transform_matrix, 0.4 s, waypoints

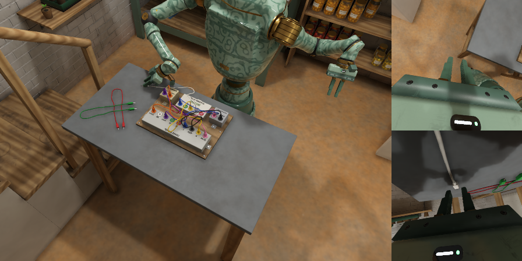R 436 -323 31, 46 -59 -67, 79 61 0, 24. L 59 533 239, 48 18 -86, 34 -94 0, 20. Base. Camera 1137 643 1195, -44 -38 -81, -65 76 0
right matrix: -0.405 0.792 0.457 0.436 0.530 0.610 -0.589 -0.323 -0.745 0.004 -0.667 0.031; gripper: 0.024
left matrix: 0.805 0.344 0.483 0.059 0.295 -0.939 0.175 0.533 0.514 0.001 -0.858 0.239; gripper: 0.020
base: 0.000 0.000 0.000

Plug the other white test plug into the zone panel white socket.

right matrix: -0.406 0.791 0.457 0.437 0.529 0.612 -0.588 -0.324 -0.745 0.003 -0.667 0.015; gripper: 0.000
left matrix: 0.805 0.344 0.483 0.059 0.296 -0.939 0.175 0.533 0.514 0.002 -0.858 0.239
